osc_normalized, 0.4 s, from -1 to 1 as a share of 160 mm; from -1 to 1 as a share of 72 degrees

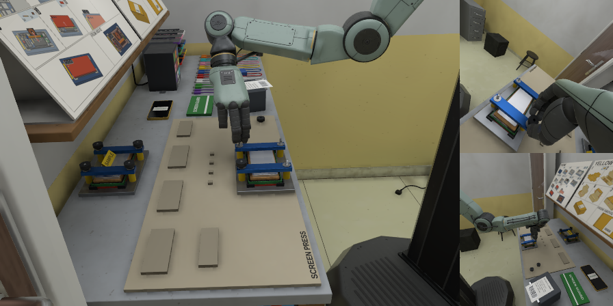R 569 -157 89, -3 2 -100, 25 97 2, 17, tips 19 36 149, 30 74 150, 8 72 149, -14 52 68. Base. Camera 853 602 504, -28 -82 -50, -94 34 -3

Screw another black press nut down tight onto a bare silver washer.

[0.000, -0.001, -0.022, 0.000, 0.000, 0.000, 0.96, 0.000, 0.000, 0.000, 0.000, 0.000, 0.000, 0.000, 0.000, 0.000, 0.000, 0.000, 0.000, 0.000, 0.000, 0.000]
